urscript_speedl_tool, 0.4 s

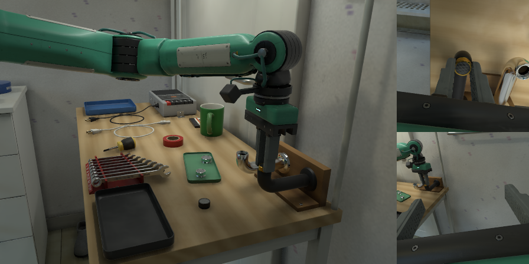R -107 33 17, 74 7 67, 68 -8 -73, 110. L 132 254 570, -1 100 0, -31 0 95, 21. Camera 354, 0 32 95, 100 -1 0

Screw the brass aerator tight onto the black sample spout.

speedl(in_tool([0.000, 0.000, 0.000, 0.00, 0.00, 0.00]), a=5) # right
rq_move(0) # right
speedl(in_tool([0.000, -0.001, 0.001, 0.01, -0.01, 1.68]), a=5) # left
rq_move(254) # left
